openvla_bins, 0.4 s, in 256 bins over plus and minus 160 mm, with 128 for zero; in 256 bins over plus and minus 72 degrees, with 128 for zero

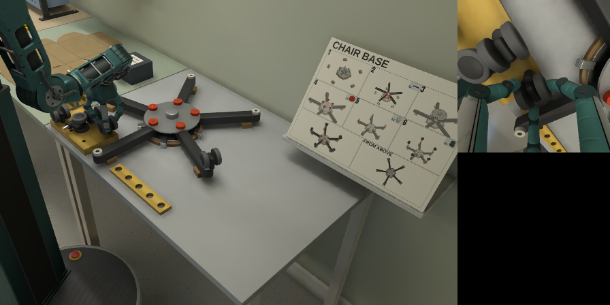R -392 -99 1382, -4 79 61, 96 19 -19, 49, tips 0 -33 152, 26 15 151, -30 17 152. Base. Camera 1640, 4 -79 -61

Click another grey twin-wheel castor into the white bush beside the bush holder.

129 127 128 128 128 128 58 128 128 128 128 128 128 128 128 128 128 128 128
